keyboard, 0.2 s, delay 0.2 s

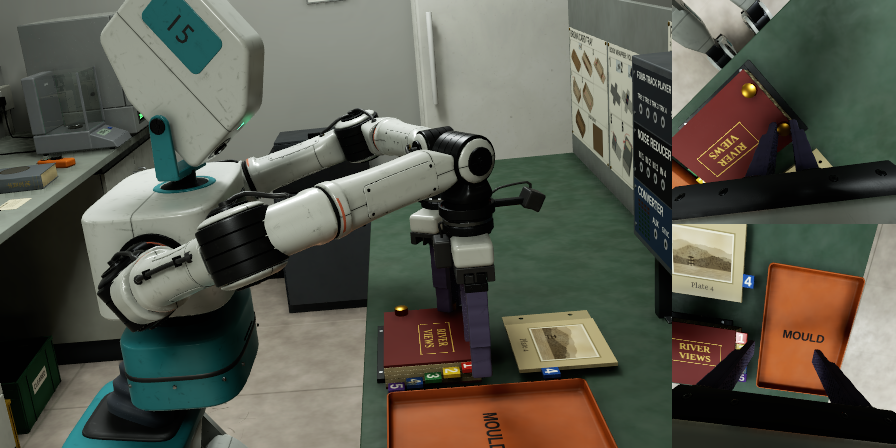R 130 506 1038, 1 100 0, -5 0 -100, 96. L 126 555 1325, 0 100 0, 58 0 82, 21. Camera 608, -3 29 96, 99 11 0

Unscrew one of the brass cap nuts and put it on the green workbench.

L> q26 x21
